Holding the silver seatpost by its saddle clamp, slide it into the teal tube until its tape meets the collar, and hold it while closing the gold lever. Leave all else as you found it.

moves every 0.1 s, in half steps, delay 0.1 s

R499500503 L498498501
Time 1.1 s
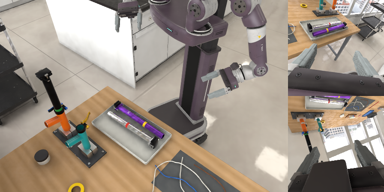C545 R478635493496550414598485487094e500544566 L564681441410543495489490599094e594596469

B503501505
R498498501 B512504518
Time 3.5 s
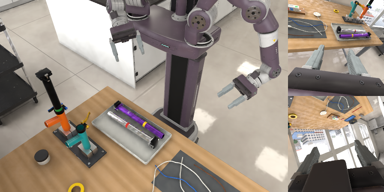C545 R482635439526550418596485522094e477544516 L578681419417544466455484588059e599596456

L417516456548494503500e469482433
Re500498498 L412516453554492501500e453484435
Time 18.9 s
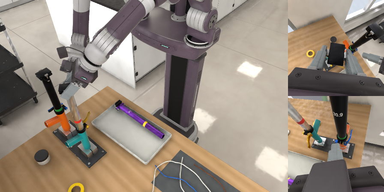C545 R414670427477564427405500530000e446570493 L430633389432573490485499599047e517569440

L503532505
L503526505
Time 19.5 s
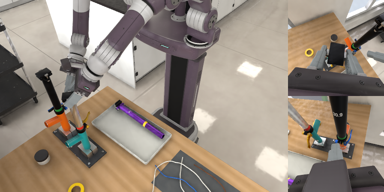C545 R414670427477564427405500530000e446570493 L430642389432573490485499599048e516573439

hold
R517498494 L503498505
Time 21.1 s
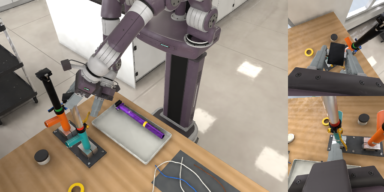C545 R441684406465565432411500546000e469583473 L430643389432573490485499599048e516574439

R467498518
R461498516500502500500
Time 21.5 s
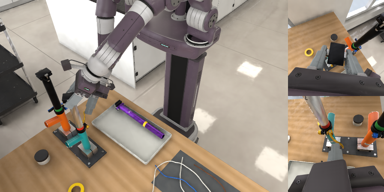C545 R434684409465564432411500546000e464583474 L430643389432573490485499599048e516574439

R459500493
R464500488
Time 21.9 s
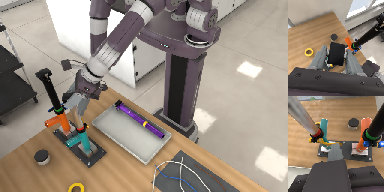C545 R425684407464564433412500547000e459585475 L430643389432573490485499599048e516574439

R477498481
R482498478
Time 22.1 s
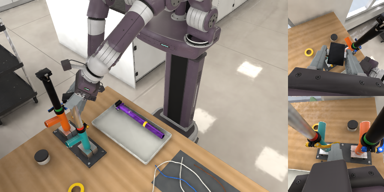C545 R423684406464565433412500548000e458586475 L430643389432573490485499599048e516574439

R488498478500498502500
R490498476500494502500
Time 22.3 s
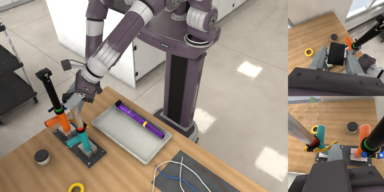C545 R421684403464565433412500548000e457587475 L430643389432573490485499599048e516574439

R491498473498492500500
R495496472498492500500
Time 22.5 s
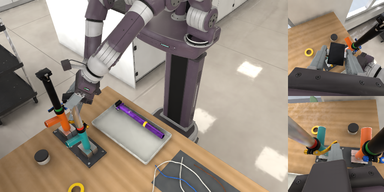C545 R420684401465565433411500546000e457588474 L430643389432573490485499599048e515574439

R497496470498492500500
R498496467498492500500
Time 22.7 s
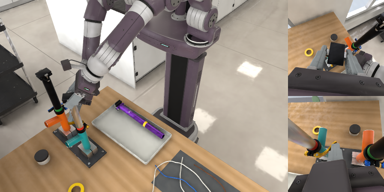C545 R420685399467565432410500543000e456589474 L430643389432573490485499599048e515574439

R500496467497492503500
R502496467497492503500
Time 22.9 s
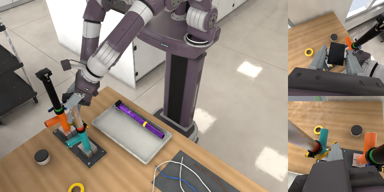C545 R420685398470566431409500540000e455590474 L430643389432573490485499599048e515574439

R506496464496494501500
R506496466496496501500
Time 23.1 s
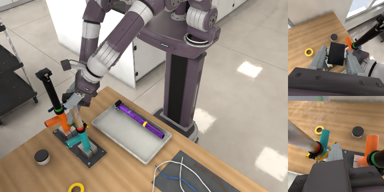C545 R420685396472566430407500537000e455592473 L430643389432573490485499599048e515574438

R506496474
R507498494
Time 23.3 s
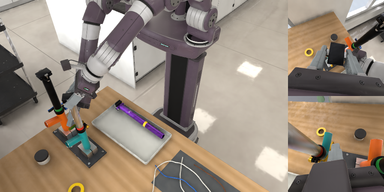C545 R420684392472565429407500536000e455593473 L430643389432573490485499599048e515574439

hold
hold
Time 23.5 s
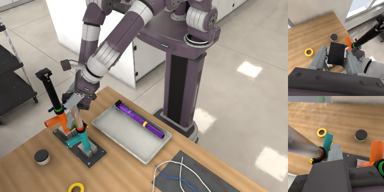C545 R420684392472565429407500537000e456593473 L430643389432573490485499599048e516574439

L503496503
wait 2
L503496503
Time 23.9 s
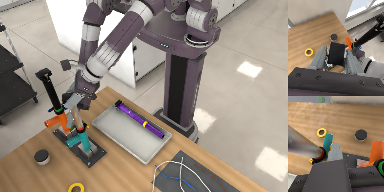C545 R420684392472565429407500537000e456593473 L430643389432573490485499599048e515574439

L502496501
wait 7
R505490511 L502496501500500500532
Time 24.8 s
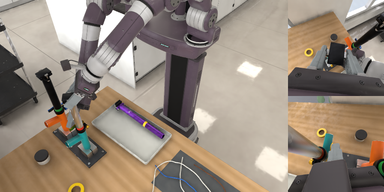C545 R420684392472565429407500537000e456593473 L430643389432573491485499599048e515574439

R506480525 L502498501
R511470545
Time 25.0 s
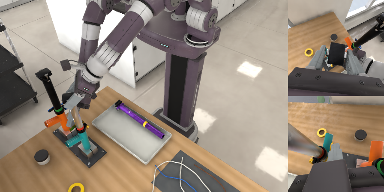C545 R421683394472564429407500536000e456590474 L430643389432573490485499599080e515574439

R516462556 L505498503
R521458561 L512486507
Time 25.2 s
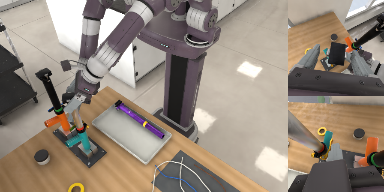C545 R422680398472564429407500536000e456587475 L430643389432573491485499599080e515574439

R524458558 L523472511
R526456557 L538456511
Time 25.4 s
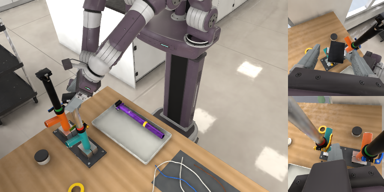C545 R424675405472564428407500536000e457581478 L431641389432573491485499599080e516573439

R526458555 L548450511
R523466546 L552444510
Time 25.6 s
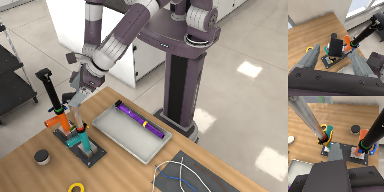C545 R427671410472564428407500536000e458574481 L436636390432573490485499599080e520569441

R516476533 L552444510
R508488517 L541456509
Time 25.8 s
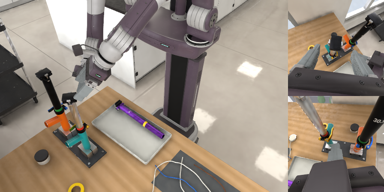C545 R429667415472564428407500536000e459569484 L442630391432573490485499599080e524564443

L528468506
L513482503
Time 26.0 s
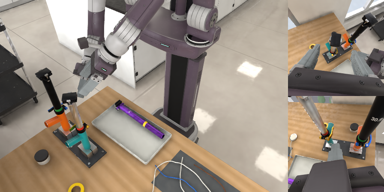C545 R430667416472564429407500536000e460568486 L446625392432573490485499599080e529560446

hold
hold
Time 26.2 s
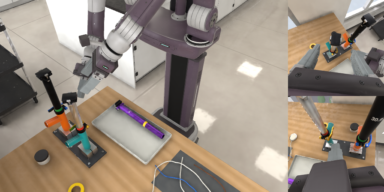C545 R430667416472564429407500536000e460568486 L447625392432573490485499599080e529559446

hold
L503498503
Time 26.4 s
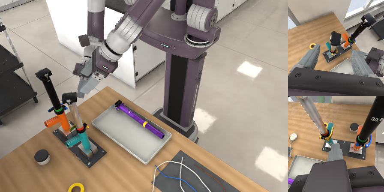C545 R430667416472564429407500536000e460568486 L447625392432573491485499599080e529559446

hold
hold
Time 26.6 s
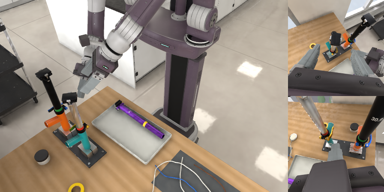C545 R430667416472564429407500536000e460568486 L447625392432573491485499599080e529559446

hold
hold
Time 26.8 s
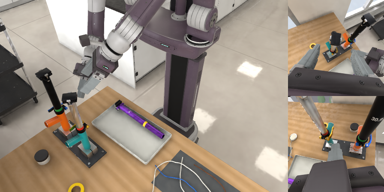C545 R430667416472564429407500536000e460568486 L447625392432573491485499599080e529559446

hold
hold
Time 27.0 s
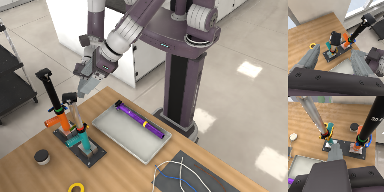C545 R430667416472564429407500536000e460568486 L447625392432573491485499599080e529559446

hold
hold
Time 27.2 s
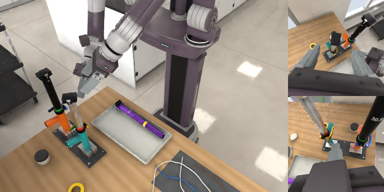C545 R430667416472564429407500536000e460568486 L447625392432573491485499599080e529559446

done
